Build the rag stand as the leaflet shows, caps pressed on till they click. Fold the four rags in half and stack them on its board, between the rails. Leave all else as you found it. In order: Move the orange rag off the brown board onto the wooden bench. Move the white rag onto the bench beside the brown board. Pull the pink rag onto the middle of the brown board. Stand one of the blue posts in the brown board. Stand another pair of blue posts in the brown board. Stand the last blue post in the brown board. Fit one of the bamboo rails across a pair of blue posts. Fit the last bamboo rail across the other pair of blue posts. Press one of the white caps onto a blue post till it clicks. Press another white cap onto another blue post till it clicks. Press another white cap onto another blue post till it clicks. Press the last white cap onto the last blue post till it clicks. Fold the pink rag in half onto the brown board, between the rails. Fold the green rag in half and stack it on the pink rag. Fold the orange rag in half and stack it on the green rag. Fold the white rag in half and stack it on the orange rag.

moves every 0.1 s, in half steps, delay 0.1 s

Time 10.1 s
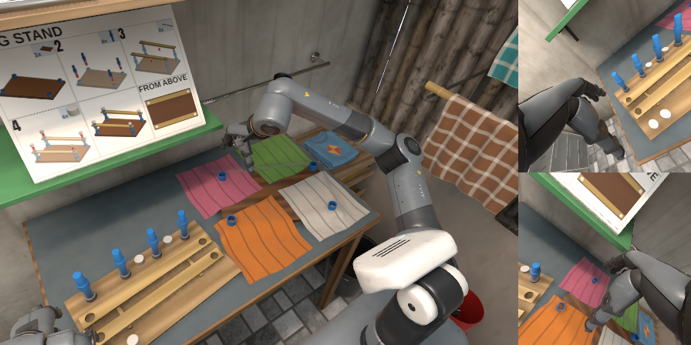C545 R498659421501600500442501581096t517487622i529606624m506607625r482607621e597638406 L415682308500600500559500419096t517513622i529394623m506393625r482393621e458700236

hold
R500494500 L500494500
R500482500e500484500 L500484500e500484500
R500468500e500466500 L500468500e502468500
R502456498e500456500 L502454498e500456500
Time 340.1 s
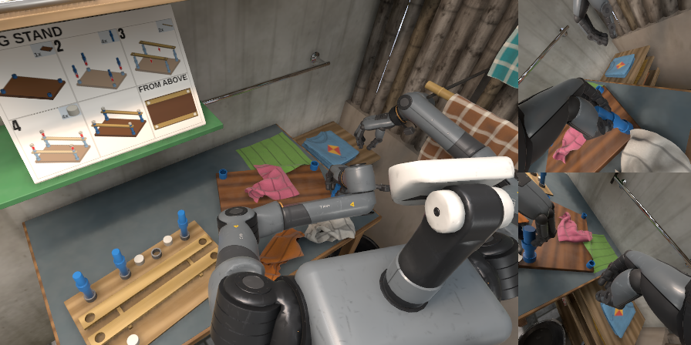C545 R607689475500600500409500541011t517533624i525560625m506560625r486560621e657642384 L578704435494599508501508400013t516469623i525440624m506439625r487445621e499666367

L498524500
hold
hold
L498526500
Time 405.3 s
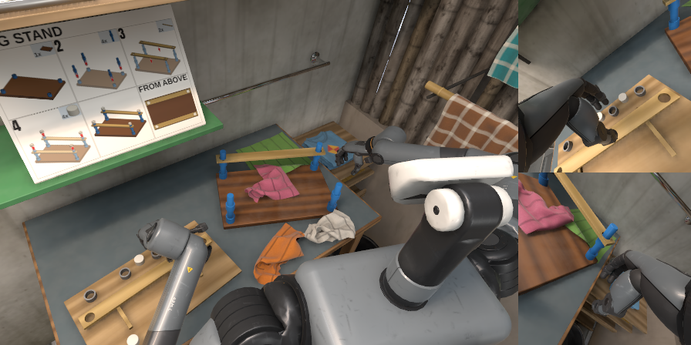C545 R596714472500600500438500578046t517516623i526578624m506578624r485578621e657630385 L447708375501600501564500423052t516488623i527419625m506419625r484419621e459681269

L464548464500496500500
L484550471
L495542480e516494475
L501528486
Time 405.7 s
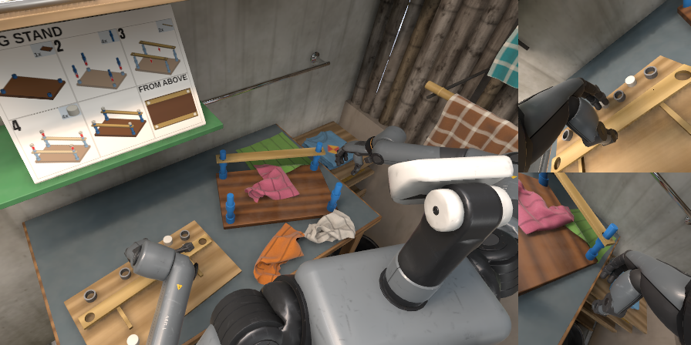C545 R596714472500600500438500578046t517516623i526578624m506578624r485578621e657630385 L440718368501600500565500424052t516488623i527419625m506419625r484419621e464680260

L500514492
L500506498
hold
hold
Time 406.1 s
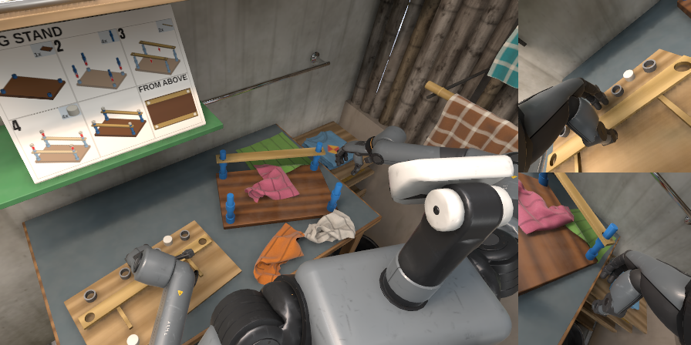C545 R596714472500600500438500578046t517516623i526578624m506578624r485578621e657630385 L440721367500600500565500424052t516488623i527419625m506419625r484419621e466679258

hold
L500502500
L500506500
L500508500
L500510500
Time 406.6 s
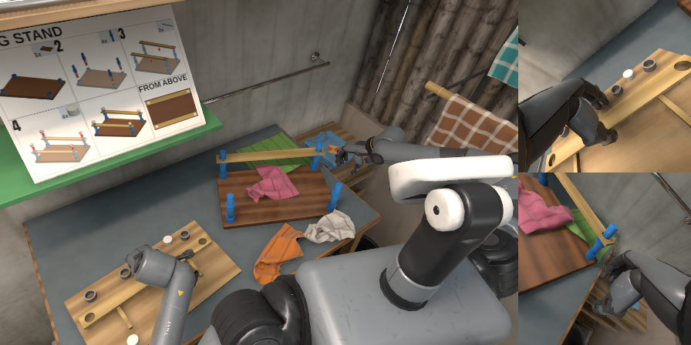C545 R596714472500600500438500578046t517516623i526578624m506578624r485578621e657630385 L440721367500600500565500424052t516488623i527419625m506419625r484419621e466679258

L500512500
L500512500
L500512500
L500510498
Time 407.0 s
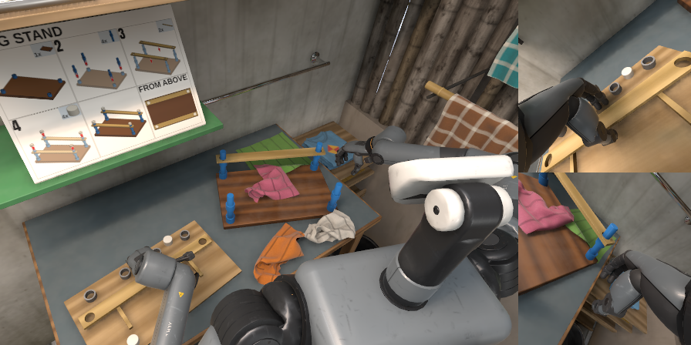C545 R596714472500600500438500578046t517516623i526578624m506578624r485578621e657630385 L440724367500600500565500424052t516488623i527419625m506419625r484419621e467680258

L498510498
L498508500
L500506500500500502500
hold
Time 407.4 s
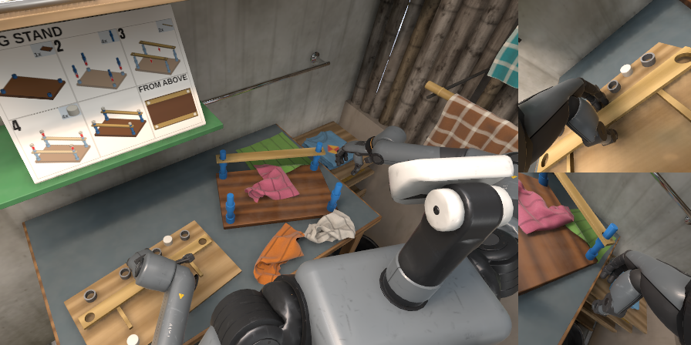C545 R596714472500600500438500578046t517516623i526578624m506578624r485578621e657630385 L440726367500600500565500424052t516488623i527419625m506419625r484419621e467680258

L500502500
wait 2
Lt501497501i500502500m500502500r500502500
Lt501494501i500505500m500505500r500505500
Lm500505500
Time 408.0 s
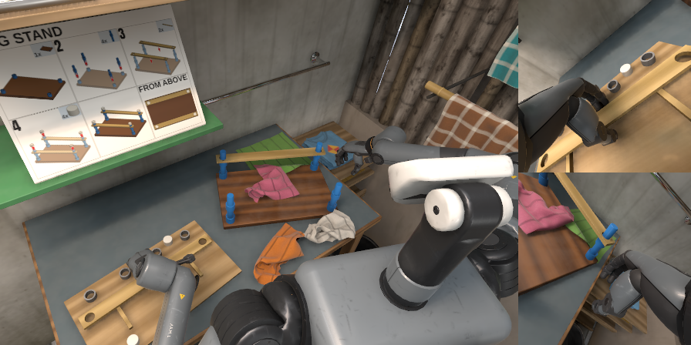C545 R596714472500600500438500578046t517516623i526578624m506578624r485578621e657630385 L440726367500600500565500424052t516487623i527420625m506419625r484419621e467680258

Lt500496500i500505500m500506500r500505500
Lt500496500i500505500m500506500r500506500
Lt500496500i500505500m500506500r500506500
Lt500496500i500505500m500506500r501506500
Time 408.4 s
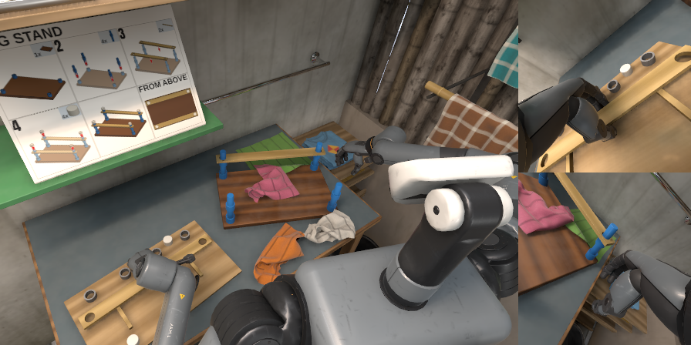C545 R596714472500600500438500578046t517516623i526578624m506578624r485578621e657630385 L440726367500600500565500424039t517481624i526426625m506426625r485426621e467680258

Lt500495500i499505500m500506500r501506500
Lt500496499i500502499m500501499r501506500
Lt501484496i499507498m500503498r500503499
Lt502473492i499512496m500506497r500504499
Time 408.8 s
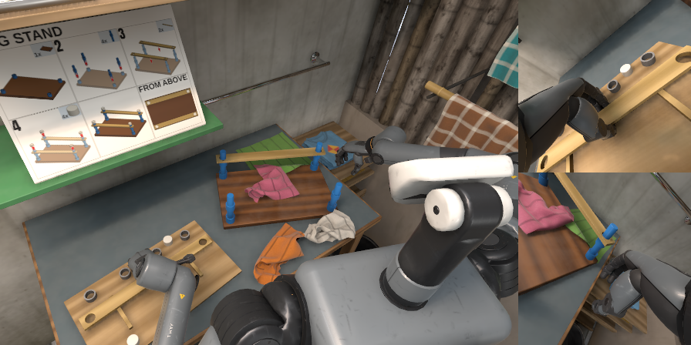C545 R596714472500600500438500578046t517516623i526578624m506578624r485578621e657630385 L440726367500600500565500424033t517480624i526430625m506431625r486432622e467680258

Lt503469490i499516496m500509497r500505498
hold
L500498500i499517495
L500486500m500509497
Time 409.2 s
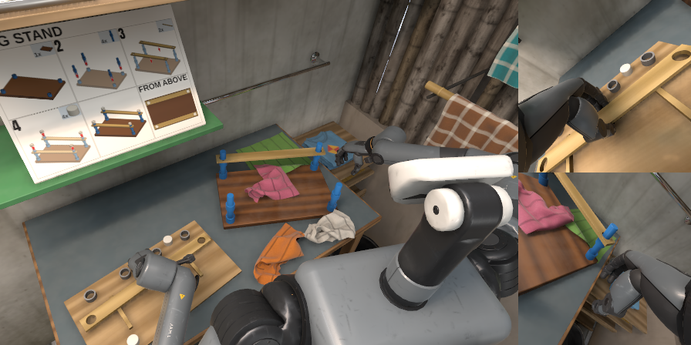C545 R596714472500600500438500578046t517516623i526578624m506578624r485578621e657630385 L440726367500600500565500424030t518477623i526430625m506431624r486432621e467680258

L500470500
L502450500
L506432504498502500500
L509426509
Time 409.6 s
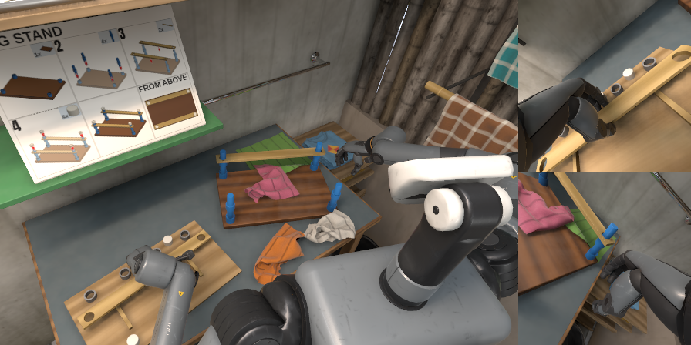C545 R596714472500600500438500578046t517516623i526578624m506578624r485578621e657630385 L440720367500600500565501424030t518477624i526430624m506431624r486432621e466679258

L513426511500504500500
L515426513500506500500e471488520
L515428513
L511440513500504500500e490516535
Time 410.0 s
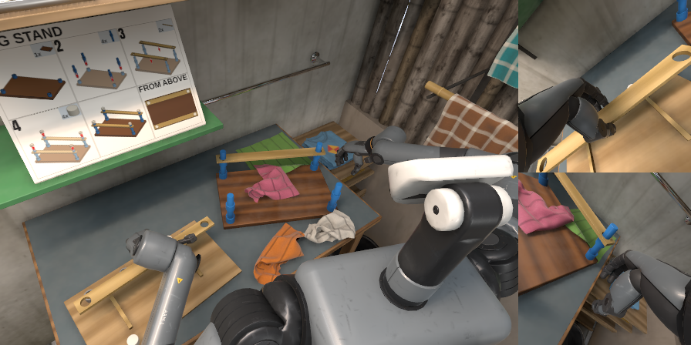C545 R596714472500600500438500578046t517516623i526578624m506578624r485578621e657630385 L443704369500600500563500422030t518477624i526430624m506431624r486432621e461677261

L507452510e538572559
L507460510500502500500e588614594
L511464511500504500500e597604610
L527466518498506500500e585574616
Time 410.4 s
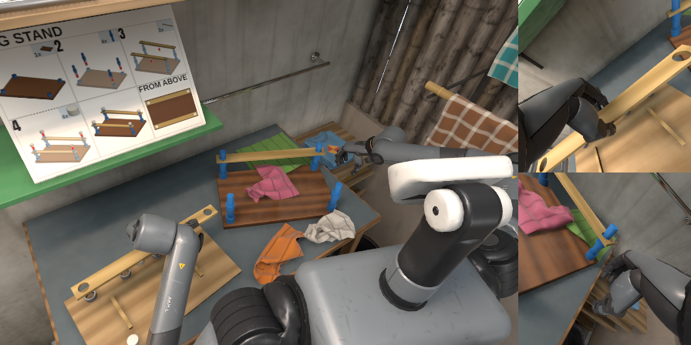C545 R596714472500600500438500578046t517516623i526578624m506578624r485578621e657630385 L445693371500600501561500421030t518477624i526430624m506431624r486432621e468691274

L544466529498508500500e565548612
L556476536498508500500e539522583
L562488538500510502500e525510554
L562496540500510500500t501470490r500504499e518506539
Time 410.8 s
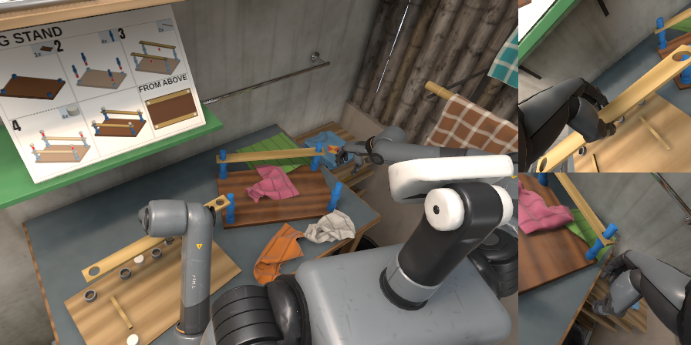C545 R596714473500600500438500578046t517516623i526578624m506578624r485578621e657630385 L455686378500600500556500417030t518477624i526430624m506431624r486432621e483702298

L564498540500510500500e510504535
L564498540500510500500
L564498540500510500500
L564498540500510498500
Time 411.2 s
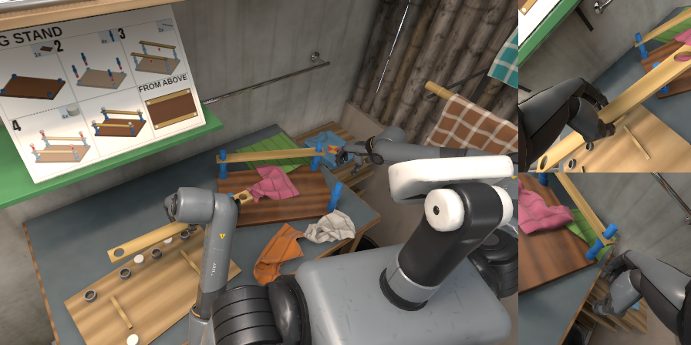C545 R596714472500600500438500578046t517516623i526578624m506578624r485578621e657630385 L467686386500600500551500414030t516477623i526430624m506431624r486432621e485702304

L564500538500510498500
L564498538500510500500
L564498540500510500500
L564498540500510498500
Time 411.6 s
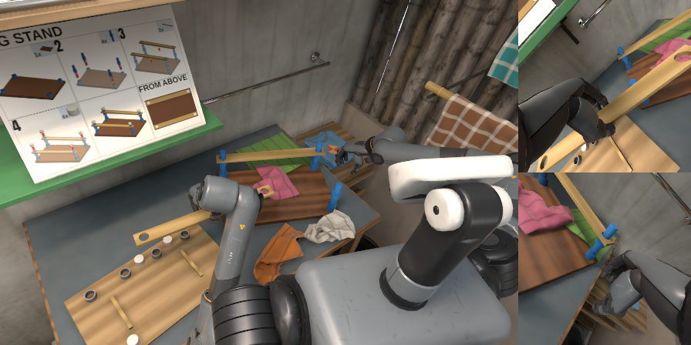C545 R596714472500600500438500578046t517516623i526578624m506578624r485578621e657630385 L481686394500600500544500410030t516477623i526430624m506431624r486432621e486702312

L564498540500510498500e502492536
L564498538500510500500e496490536
L562500538500510500500
L564500538502512498500t503470490
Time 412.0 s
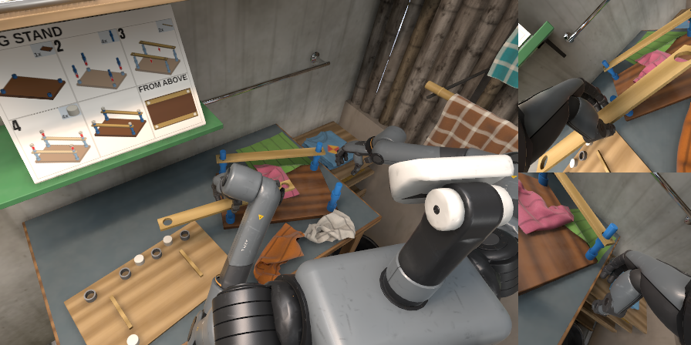C545 R596714472500600500438500578046t517516623i526578624m506578624r485578621e657630385 L495685403500600499537499407030t516477623i526430624m506431624r486432621e487700320

L566502538502514498500e502490532
L564504536500514500500e494486534
L562506536500516500500e486482535
L564506536500516498500e492482536
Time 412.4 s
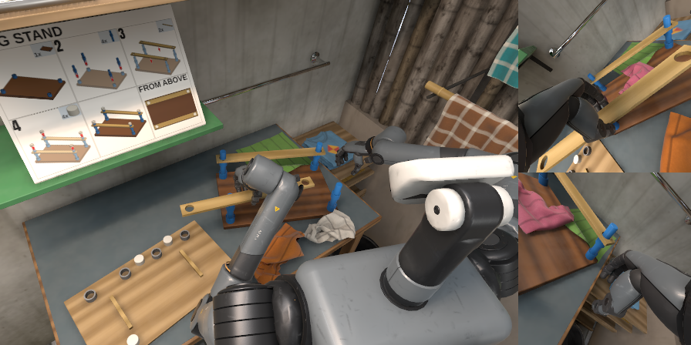C545 R596714472500600500438500578046t517516623i526578624m506578624r485578621e657630385 L509686412500600499528499404030t516477623i526430624m506431624r486432621e488698328

L564508536500514498500e506486534
L566508536502514500500e502482536
L564510534502514500500e496478536
L556514532500510498500e504484530
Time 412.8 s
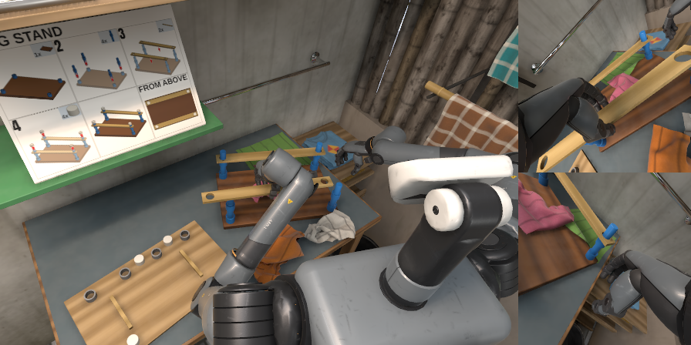C545 R596714472500600500438500578046t517516623i526578624m506578624r485578621e657630385 L523688420500600500517500401030t516477623i526430624m506431624r486432621e487694336

L548518527500506498500e506486524
L537518520e499486518
L525514514e493488514
L514508507e494494508
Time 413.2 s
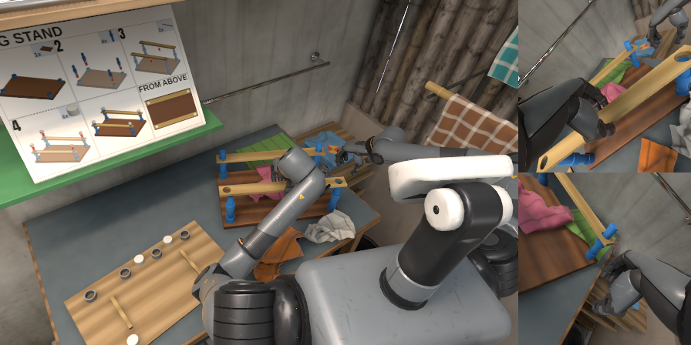C545 R596714473500600500438500578046t517516623i526578624m506578624r485578621e657630385 L534691426500600499512499401030t516477623i526430624m506431624r486432621e488690342

Lt504470491i499516496
hold
hold
hold
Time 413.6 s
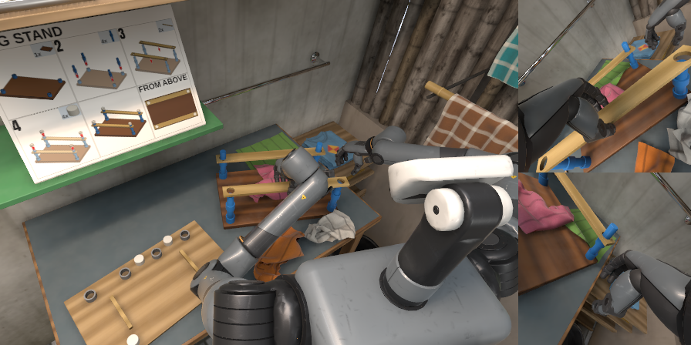C545 R596714472500600500438500578046t517516623i526578624m506578624r485578621e657630385 L536693427500600500512500401030t517477624i526430625m506431624r486432621e487689343

hold
L498502500
L498506498500498498500
L498506498
hold
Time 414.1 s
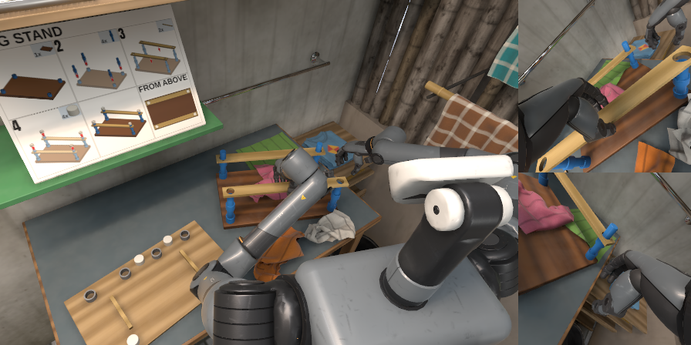C545 R596714472500600500438500578046t517516623i526578624m506578624r485578621e657630385 L536693427501600500512500401030t517477624i526430625m506431624r486432621e487690343

L500504500
L500508500
L500508500
L500508500
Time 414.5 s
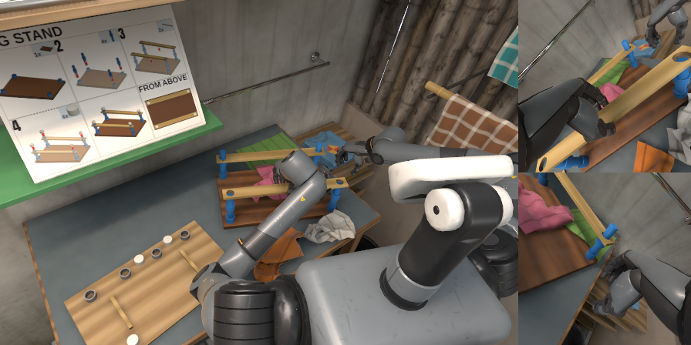C545 R596714472500600500438500578046t517516623i526578624m506578624r485578621e657630385 L536695427501600500513500401030t517477624i526430625m506431624r486432621e487690342

L500510500
L500510500
L500508498
L500508498
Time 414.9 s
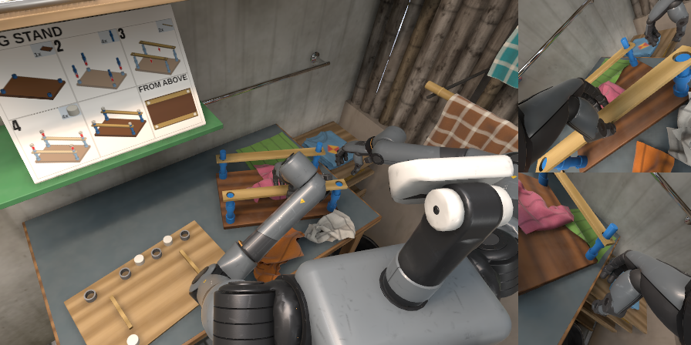C545 R596714472500600500438500578046t517516623i526578624m506578624r485578621e657630385 L536697427501600500513500401030t517477624i526430625m506431624r486432621e487690341

L500510500
L500510500
L500508500
L500508500
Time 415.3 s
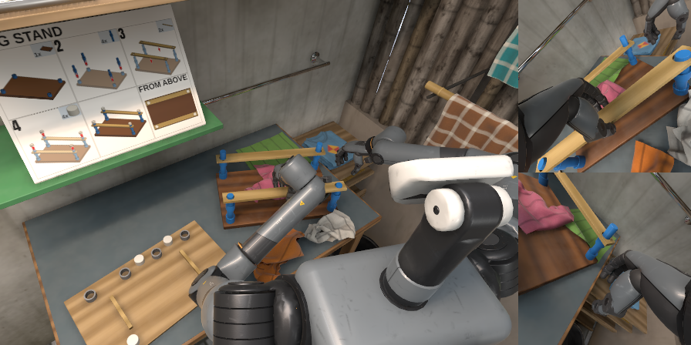C545 R596714472500600500438500578046t517516623i526578624m506578624r485578621e657630385 L536699427501600500513500401030t517477624i526430625m506431624r486432621e486691340

L500510498
L500510498
L500508500
L500508500
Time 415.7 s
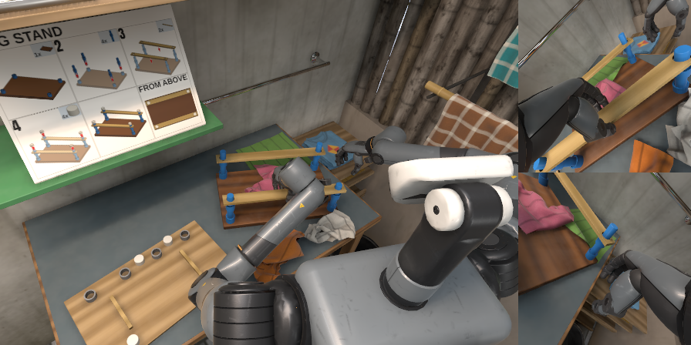C545 R596714472500600500438500578046t517516623i526578624m506578624r485578621e657630385 L536701427501600500513500401030t517477624i526430625m506431624r486432621e486692339

L498508500
L498510500
L500510500
L500510498
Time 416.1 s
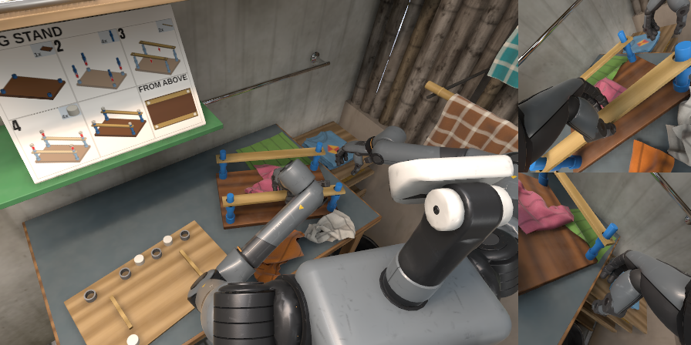C545 R596714472500600500438500578046t517516623i526578624m506578624r485578621e657630385 L535703427501600500513500401030t517477624i526430625m506431624r486432621e486692338

L500508498
L500508500
L500506500
L500500500
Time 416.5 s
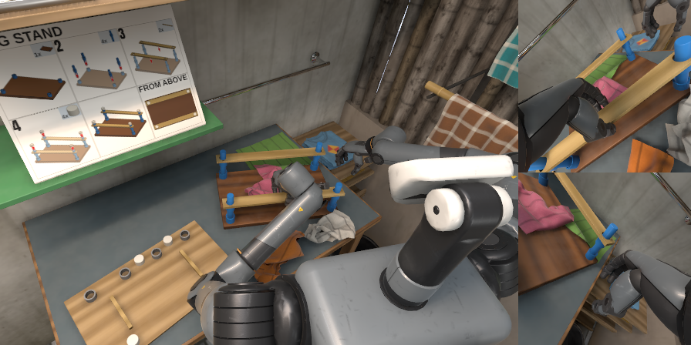C545 R596714472500600500438500578046t517516623i526578624m506578624r485578621e657630385 L535705427501600500513500401030t517477624i526430625m506431624r486432621e486693338

hold
L500500500t502470490i499517495m500508498r500505498
hold
hold
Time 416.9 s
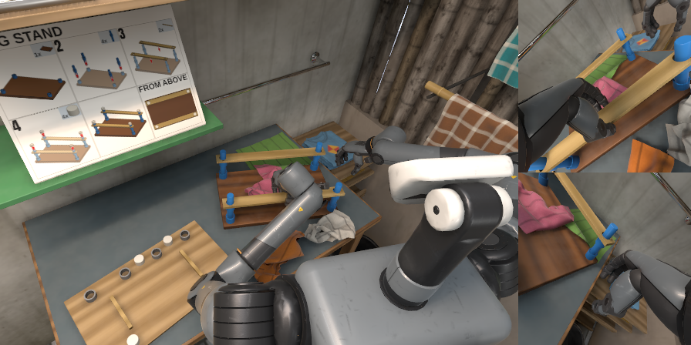C545 R596714472500600500438500578046t517516623i526578624m506578624r485578621e657630385 L535705427501600500513500401030t517477624i526430625m506431625r486432621e486693338

hold
Lt502472492i499516496r500504499
Lt501486497i500508498m500504499r500502500
Lt500501500i500499500m500500501r500499500
Lm500499500
Lt500501500i500498500m500498500r500498500
Lt500501500i500498500m500498499r500498500
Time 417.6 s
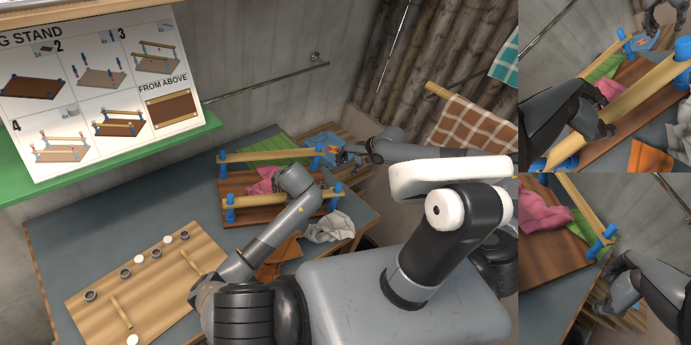C545 R596714472500600500438500578046t517516623i526578624m506578624r485578621e657630385 L535705427501600500513500401034t517480624i526428625m506429625r485431621e486693338

Lt500503500i500497500m500497500r500497500
Lt500509499i501492500m500492500r499491500
Lt500507500m500492500r499491500
Li500496500
Lt500501500
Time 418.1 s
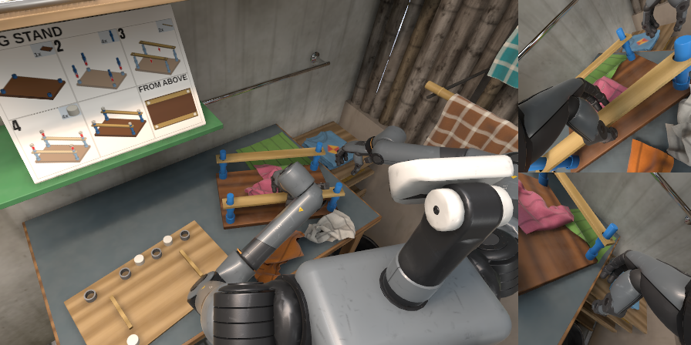C545 R596714472500600500438500578046t517516623i526578624m506578624r485578621e657630385 L535705427501600500513500401048t517486623i526421625m506422625r485423621e486693338

Lt500499500
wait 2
L500484500
L500464500
L496444498
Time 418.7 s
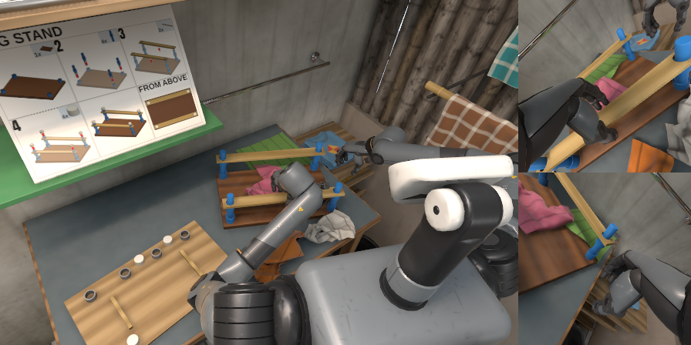C545 R596714472500600500438500578046t517516623i526578624m506578624r485578621e657630385 L535704427501600500513500401050t517486624i527420625m506420625r484420621e486692338

L488436493
L469444482
L450464471500498502500
L436482466
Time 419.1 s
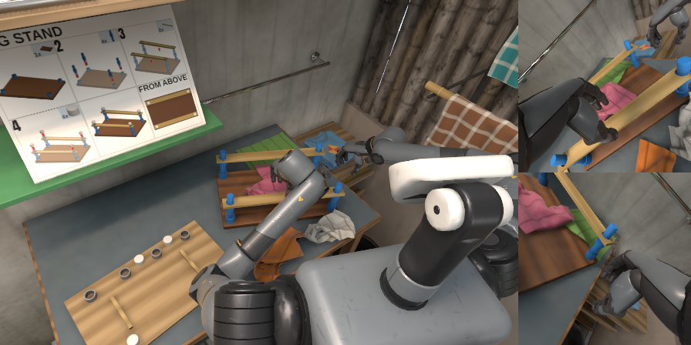C545 R596714472500600500438500578046t517516623i526578624m506578624r485578621e657630385 L532692425501600500513500401050t517486624i527420625m506420625r484420621e486690341

L432492464
L432498464
L434498464
L434496464
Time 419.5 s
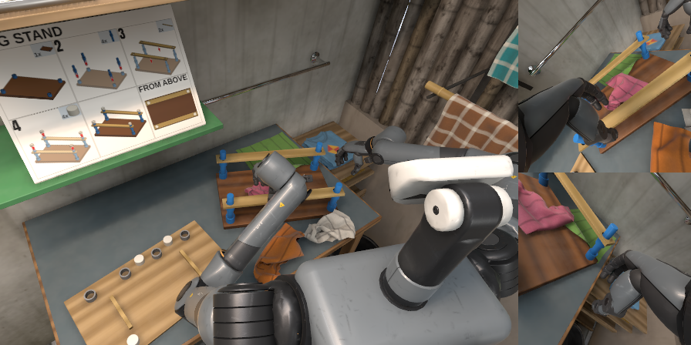C545 R596714472500600500438500578046t517516623i526578624m506578624r485578621e657630385 L518689417501600500514500401050t517486624i527420625m506420625r484420621e478693332

L434496464
L432498464e465500450
L432498464
L432498464500500502500
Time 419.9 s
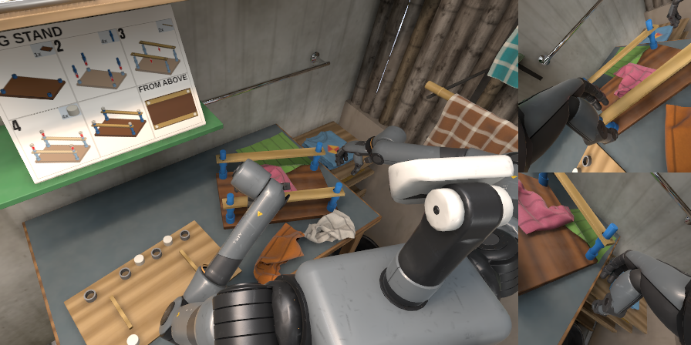C545 R596714472500600500438500578046t517516623i526578624m506578624r485578621e657630385 L503689409501600500514500401050t517486624i527420625m506420625r484420621e471694321

L434502466
L434510470
L432520474502500500500
L431526476504500500500
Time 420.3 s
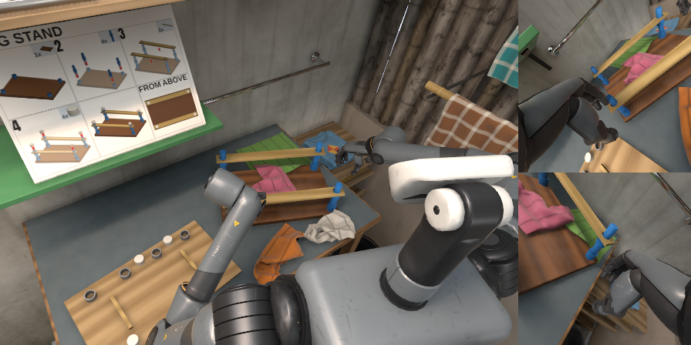C545 R596714472500600500438500578046t517516623i526578624m506578624r485578621e657630385 L489689402500600500514500401050t517486624i527420625m506420625r484420621e466694309

L433530478504498502500
L435532480504498502500
L433534480504500500500
L433534480504500500500
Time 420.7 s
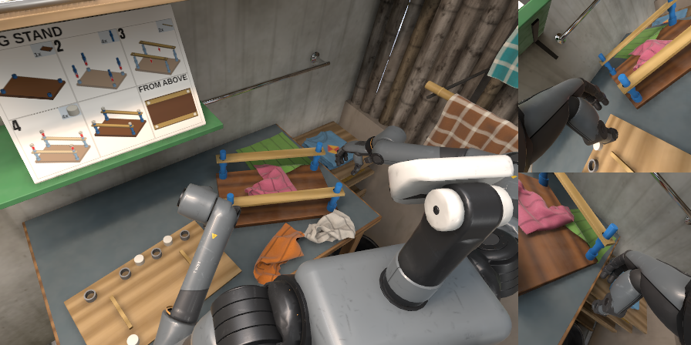C545 R596714472500600500438500578046t517516623i526578624m506578624r485578621e657630385 L474696397499600503514504401050t517486624i527420625m506420625r484420621e465694295

L433534482504500502500
L437538488504500502500
L440546494
L448552503
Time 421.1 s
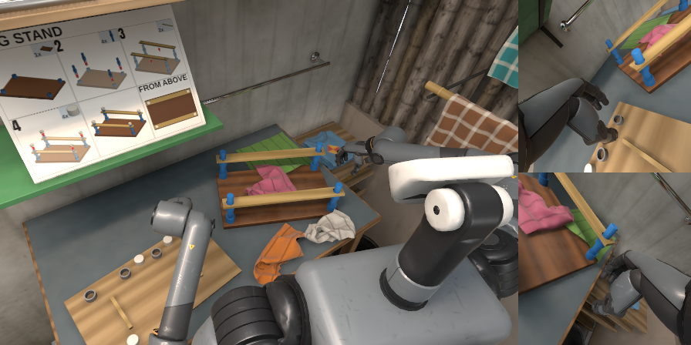C545 R596714472500600500438500578046t517516623i526578624m506578624r485578621e657630385 L460703393499600506513506401050t517486624i527420625m506420625r484420621e466693285

L453556511
L461554516
L467546514502500500500
L475534510
